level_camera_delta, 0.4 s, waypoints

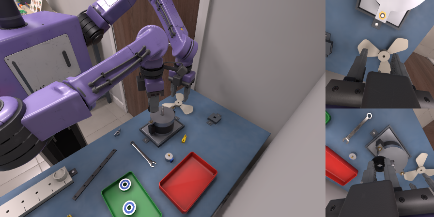R -26 376 420, 1 100 0, -24 0 97, 20. L 80 449 569, 0 100 0, -84 0 53, 49. Base. Camera 544, 1 68 73, 100 -1 0

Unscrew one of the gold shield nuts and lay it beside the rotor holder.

R416572409500410501480 L481473459500625500501 B500500500
